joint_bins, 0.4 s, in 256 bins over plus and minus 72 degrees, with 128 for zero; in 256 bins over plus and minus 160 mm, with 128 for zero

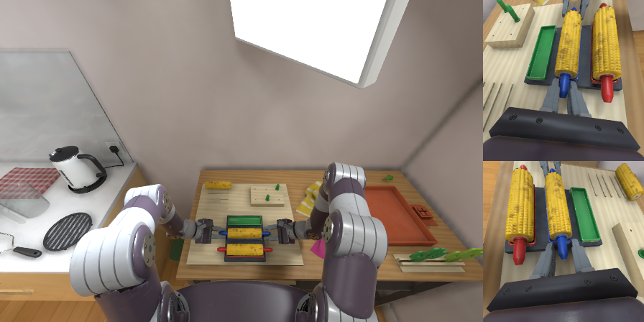R joints 16 54 27 107 -82 -48 144, 385 -110 58, 21 71 -67, 95 1 31, 34. L joints 13 25 79 69 88 48 -15, 383 94 56, 22 -71 -67, -95 -1 -31, 20. Torso joints 835. Base. Camera 25 1 856, 72 1 -69, 1 -100 0

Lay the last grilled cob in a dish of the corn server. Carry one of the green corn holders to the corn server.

129 125 129 130 128 129 124 91 129 125 128 130 127 127 128 93 128 128 128 128
